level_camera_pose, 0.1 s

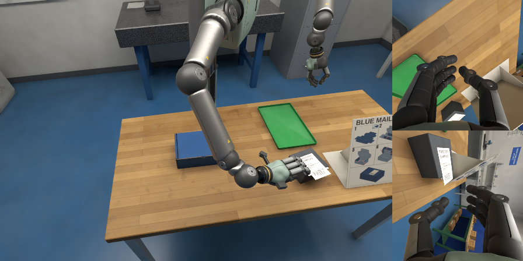R 342 702 444, 90 35 27, 33 -94 12, 35, tips 0 -27 145, 23 25 147, 0 26 147, -23 26 147. L 614 689 985, 32 94 -16, 83 -35 -43, 3, tips 0 11 145, 23 -10 147, 0 -10 147, -23 -10 147. Base. Camera 869, -3 72 69, 100 4 0
R585676361590535527533406512035t500500500i500500500m500500500r500500500 L653672496532594484583465457003t500500500i500500500m500500500r500500500 B500500500

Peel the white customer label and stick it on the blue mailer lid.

Rt500500501r500499501 L653672496532594485583465457003 B506508529
